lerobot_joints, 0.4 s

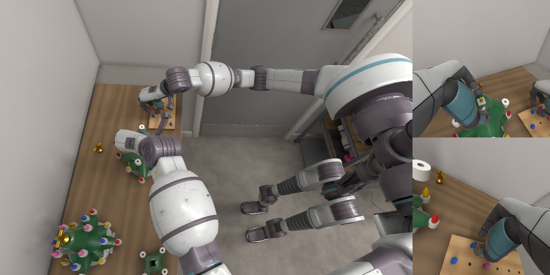R joints 32 43 -12 105 25 -82 37, 697 -434 85, 0 0 -100, 94 -34 0, 8, tips 22 38 153, 23 78 155, 9 54 93. L joints 99 19 -92 93 56 -51 85, 737 -215 233, -8 -45 -89, -99 17 1, 22, tips 21 -29 153, 22 -87 155, 9 -55 79. Torso joints 539. Base. Camera 614 178 995, -14 -44 -88, -99 12 10
{"right_j1.pos": 32.3, "right_j2.pos": 43.2, "right_j3.pos": -11.6, "right_j4.pos": 105.3, "right_j5.pos": 25.5, "right_j6.pos": -81.7, "right_j7.pos": 37.1, "right_grip.pos": 7, "right_thumb_x.pos": 21.5, "right_thumb_y.pos": 37.8, "right_thumb_z.pos": 153.3, "right_index_x.pos": 23.3, "right_index_y.pos": 77.9, "right_index_z.pos": 155.2, "right_middle_x.pos": 9.0, "right_middle_y.pos": 54.1, "right_middle_z.pos": 93.0, "left_j1.pos": 98.9, "left_j2.pos": 19.4, "left_j3.pos": -92.4, "left_j4.pos": 93.4, "left_j5.pos": 56.0, "left_j6.pos": -51.2, "left_j7.pos": 85.5, "left_grip.pos": 19, "left_thumb_x.pos": 21.5, "left_thumb_y.pos": -28.5, "left_thumb_z.pos": 153.1, "left_index_x.pos": 22.3, "left_index_y.pos": -86.9, "left_index_z.pos": 154.6, "left_middle_x.pos": 9.1, "left_middle_y.pos": -55.5, "left_middle_z.pos": 78.7, "t1.pos": 539.3, "forward.pos": 0.0, "left.pos": 0.0, "turn_left.pos": 0.0}

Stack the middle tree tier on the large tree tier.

{"right_j1.pos": 32.2, "right_j2.pos": 43.2, "right_j3.pos": -11.5, "right_j4.pos": 105.4, "right_j5.pos": 25.5, "right_j6.pos": -81.8, "right_j7.pos": 37.2, "right_grip.pos": 6, "right_thumb_x.pos": 21.7, "right_thumb_y.pos": 37.8, "right_thumb_z.pos": 153.3, "right_index_x.pos": 23.0, "right_index_y.pos": 77.7, "right_index_z.pos": 155.2, "right_middle_x.pos": 8.9, "right_middle_y.pos": 54.7, "right_middle_z.pos": 92.2, "left_j1.pos": 95.4, "left_j2.pos": 19.1, "left_j3.pos": -93.9, "left_j4.pos": 92.3, "left_j5.pos": 51.8, "left_j6.pos": -48.8, "left_j7.pos": 86.7, "left_grip.pos": 6, "left_thumb_x.pos": 23.9, "left_thumb_y.pos": -51.4, "left_thumb_z.pos": 147.5, "left_index_x.pos": 25.5, "left_index_y.pos": -64.6, "left_index_z.pos": 148.7, "left_middle_x.pos": 9.1, "left_middle_y.pos": -55.5, "left_middle_z.pos": 78.6, "t1.pos": 539.3, "forward.pos": 0.0, "left.pos": 0.0, "turn_left.pos": 0.0}
